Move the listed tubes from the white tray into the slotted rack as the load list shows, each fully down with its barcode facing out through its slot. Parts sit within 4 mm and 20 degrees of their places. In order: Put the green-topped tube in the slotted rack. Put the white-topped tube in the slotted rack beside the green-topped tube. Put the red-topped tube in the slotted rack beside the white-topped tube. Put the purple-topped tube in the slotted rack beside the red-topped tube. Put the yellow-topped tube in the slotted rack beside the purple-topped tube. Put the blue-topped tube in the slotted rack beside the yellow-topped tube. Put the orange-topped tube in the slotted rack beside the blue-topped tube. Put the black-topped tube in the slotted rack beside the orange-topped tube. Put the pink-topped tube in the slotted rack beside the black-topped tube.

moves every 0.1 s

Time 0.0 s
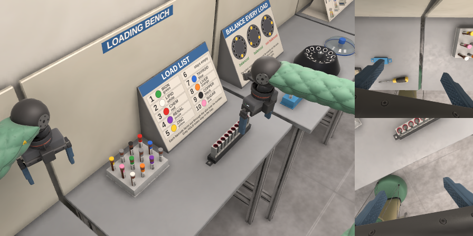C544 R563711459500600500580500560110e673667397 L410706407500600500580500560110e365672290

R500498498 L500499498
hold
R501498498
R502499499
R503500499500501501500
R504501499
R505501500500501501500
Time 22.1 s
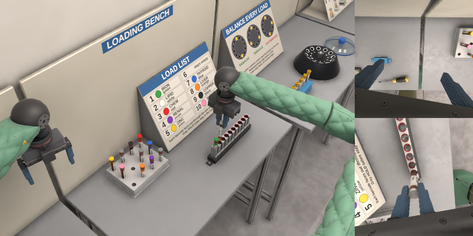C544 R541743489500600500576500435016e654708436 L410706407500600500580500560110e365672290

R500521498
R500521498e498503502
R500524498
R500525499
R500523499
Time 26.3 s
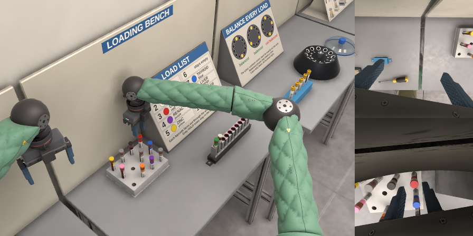C544 R462754491500600500553500585032e585699457 L410706407500600500580500560110e366672290

hold
R501504498500501500500
R503510498500503500500
R503514498500504500500
R502515498501504500500
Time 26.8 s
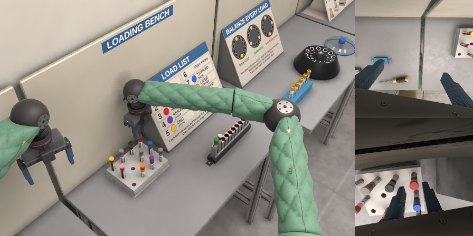C544 R462757491500600500556500583032e586701458 L410706407500600500580500560110e366672290

R501515498
R501514498500501500475
R500508498
hold
hold
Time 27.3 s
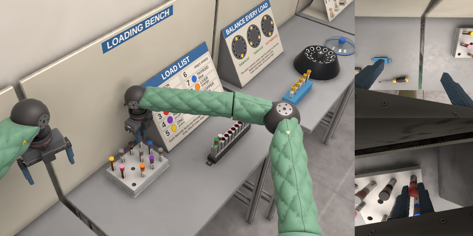C544 R463764491500600500558500581016e586704458 L410706407500600500580500560110e366672290

hold
R500489498e491496500
R500478499
R499463499500499500500
R500455498
R503449498500494500500e492483496
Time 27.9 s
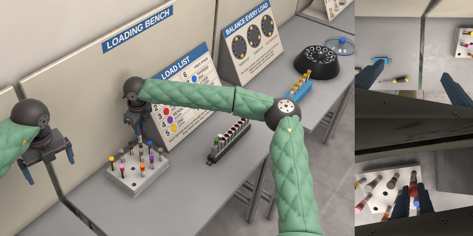C544 R463752491500600500557500582016e586699457 L410706407500600500580500560110e366672290

R509448499500489500500e497482495
R520454499500484500500
R530464500500482500500
R542476501500480500500
R553486501500478499500e538506496
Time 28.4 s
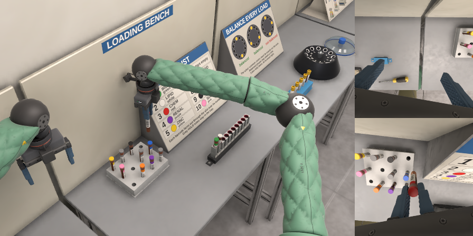C544 R474732491500600500533500595016e596693455 L410706407500600500580500560110e366672290

R563492501500476499500e547510494
R567496501500474500500e551514492
R568498501500473500500e553518490
R568498501500473500500e551518488
R567498501500473499500e548518486
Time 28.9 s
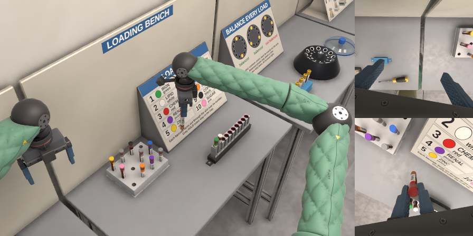C544 R508730492499600500487500599016e626699449 L410706407500600500580500560110e366672290

R567499501500474499500e546518484
R566500500500475499500
R564500500500478499500
R550504500500486500500
R536507500
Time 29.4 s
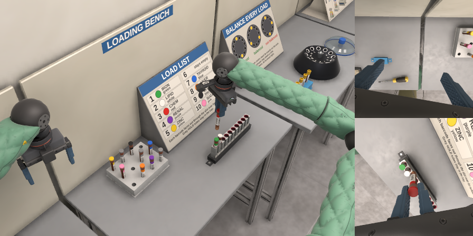C544 R539731493500600500451500587016e650710439 L410706407500600500580500560110e365672290

R519506500500498499500
hold
hold
hold
R500506498
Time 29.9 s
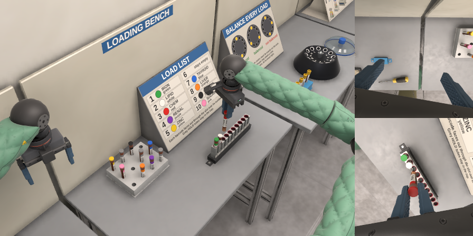C544 R546733494500600500448500586016e654712437 L410707407500600500580500560110e365672290

R501515498
R501522498
R500525499e500505501
R499523499e499502501
R499520499
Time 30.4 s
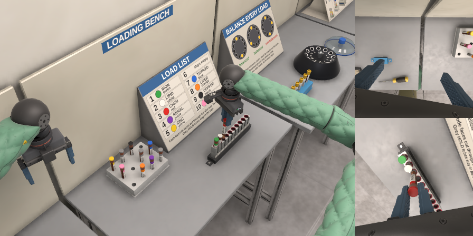C544 R546745494500600500448500586016e656714436 L410706407500600500580500560110e365672290

R500521498
R500524498
R500525498
R500523499
R500517499
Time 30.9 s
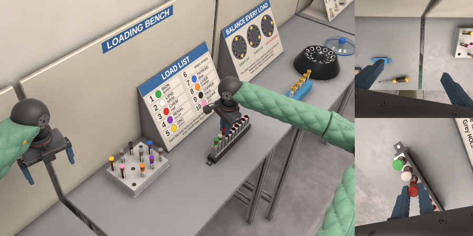C544 R546756494500600500448500586016e657718435 L410706407500600500580500560110e365672290

R500511498
R500505498
hold
hold
hold
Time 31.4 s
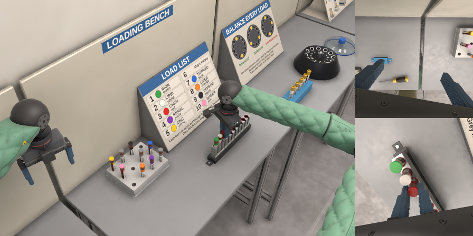C544 R546760494500600500448500586016e657719435 L410706407500600500580500560110e365672290

R500499499
hold
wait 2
R500499499501500500517
hold
hold
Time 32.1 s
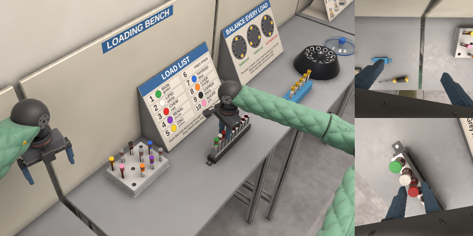C544 R546761494500600500448500586033e657719435 L410706407500600500580500560110e365672290

R500498498
R500496498
R500488498500500500500
R499478498
R491471495
